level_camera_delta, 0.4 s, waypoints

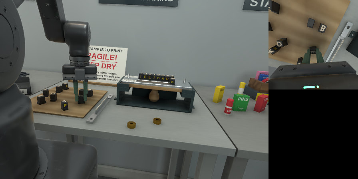R -181 227 572, 0 100 0, 96 0 27, 18. Base. Camera 251, 2 31 95, 100 -6 0

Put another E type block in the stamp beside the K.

R506454501500504500494
